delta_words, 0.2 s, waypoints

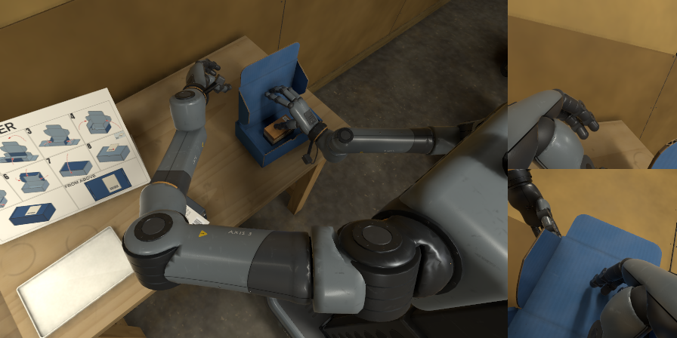R 105 783 623, -70 51 50, -25 -84 49, 95, tips 17 -8 123, 29 103 124, 6 104 124, -18 104 121. L -57 669 638, 58 63 52, 59 11 -80, 48, tips 17 -14 123, 26 -79 125, 6 -79 125, -15 -79 121. Base. Camera 1694, 5 88 47, 100 -5 0

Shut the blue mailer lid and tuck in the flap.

R right 3 down 12 away 2 tipright 1 open 1t494479490i500500500r500500500 L left 2 down 42 near 31 tipaway 2 ccw 1 tipright 7 open 2t500501500i500500500m500500500r500499500 B500500500
